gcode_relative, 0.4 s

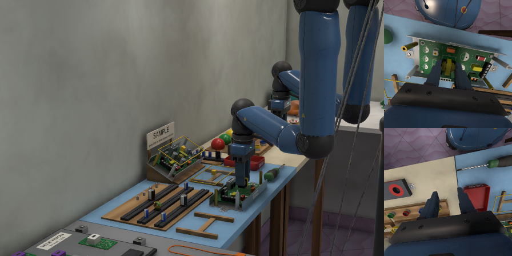R 370 -305 119, 0 0 -100, -9 100 0, 45. L 341 75 50, -1 0 -100, -9 100 0, 33. Base. Camera -392 1637 650, 49 -84 -24, -86 -50 -1

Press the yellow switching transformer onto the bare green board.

T2 G91 G1 X0.1 Y0.0 Z-6.0 A0.0 B0.0 C0.0 S0.0
